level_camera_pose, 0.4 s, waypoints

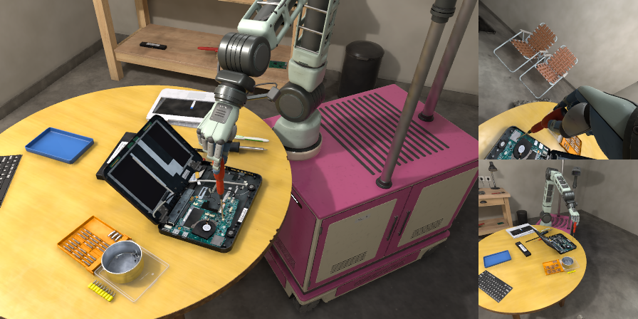R -35 529 602, -7 99 -9, -42 -11 -90, 6, tips 14 33 104, 16 62 108, 5 41 54, -8 32 49, -18 32 45. Camera 1523, 0 66 75, 100 0 0
R491632400493599491458489410006t500500500i500500500m500500500r500500500l500500500

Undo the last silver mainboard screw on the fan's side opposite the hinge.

R492634400490599496418489443000t501512496i500487498l500500501
